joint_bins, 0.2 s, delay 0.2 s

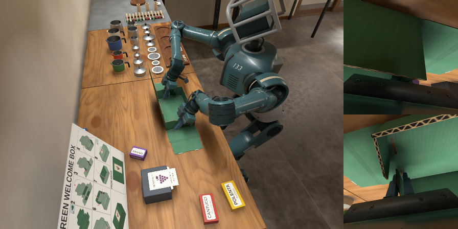R joints 95 43 -103 123 -113 77 -99, 437 -135 811, 36 1 -93, -5 100 -1, 13. L joints 112 27 -127 130 53 -68 117, 419 109 799, 55 2 -84, -5 100 0, 2. Torso joints 264. Base. Camera 574 838 1685, -12 -67 -73, -98 20 -2

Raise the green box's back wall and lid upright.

128 128 128 128 128 128 128 1 130 129 130 127 134 129 125 0 128 128 128 128
